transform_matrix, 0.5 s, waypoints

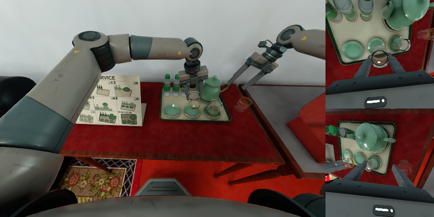R 645 -440 192, 2 35 -94, -4 -94 -35, 96. L 580 -179 160, -1 -25 -97, 0 -97 25, 59. Base. Head 0 50. Camera 133 -3 590, 64 0 -77, 0 -100 0
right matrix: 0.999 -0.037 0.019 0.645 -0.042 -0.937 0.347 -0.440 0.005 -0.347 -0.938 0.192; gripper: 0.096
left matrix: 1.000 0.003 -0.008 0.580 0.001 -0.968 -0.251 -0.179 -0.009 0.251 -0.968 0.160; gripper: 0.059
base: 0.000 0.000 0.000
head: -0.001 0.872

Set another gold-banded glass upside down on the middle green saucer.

right matrix: 1.000 0.002 0.004 0.621 0.002 -1.000 0.009 -0.534 0.004 -0.009 -1.000 0.140
left matrix: 1.000 0.002 0.000 0.591 0.002 -1.000 -0.003 -0.201 0.000 0.003 -1.000 0.121; gripper: 0.049
